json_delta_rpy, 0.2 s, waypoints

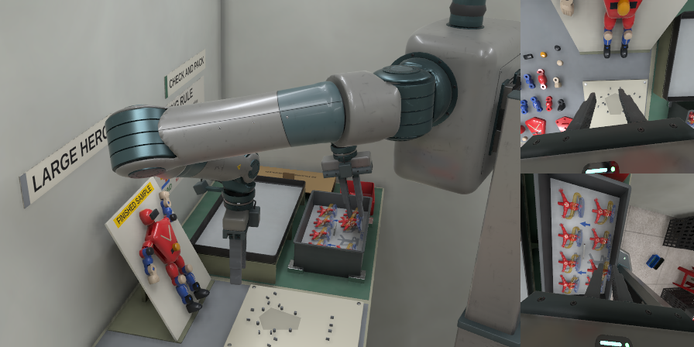R 326 -193 129, -23 -8 -97, -91 -35 24, 19. L 394 259 151, 0 0 -100, 47 -89 0, 54. Base. Camera -278 1175 907, 51 -75 -41, -82 -57 2

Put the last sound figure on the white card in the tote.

{"right": {"position": {"x": -0.7, "y": -0.1, "z": -33.1}, "rotation": {"roll": 0.0, "pitch": 0.0, "yaw": 0.1}, "grip": 0.11}, "left": {"position": {"x": -0.4, "y": -0.3, "z": 0.2}, "rotation": {"roll": 0.2, "pitch": -0.1, "yaw": 0.0}}, "base": {"forward": 0.0, "left": -0.1, "turn_left": 0.0}}
